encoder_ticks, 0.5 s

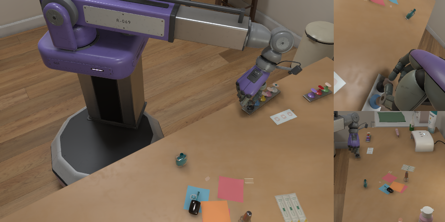R joints -90 87 195 160 105 -50, 116 638 31, -13 12 -98, 73 -66 -18, 0, tips 18 35 104, 19 58 104, 7 35 85, -8 31 77, -18 32 69. Torso joints 520. Camera 860 510 766, -65 -14 -74, -22 97 1
1026,3043,195,3864,3244,1474,0,18,35,104,19,58,104,7,35,85,-8,31,77,-18,32,69,520

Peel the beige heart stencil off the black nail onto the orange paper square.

1027,3045,194,3863,3245,1471,0,17,36,103,19,57,103,7,35,85,-8,31,77,-17,32,69,520
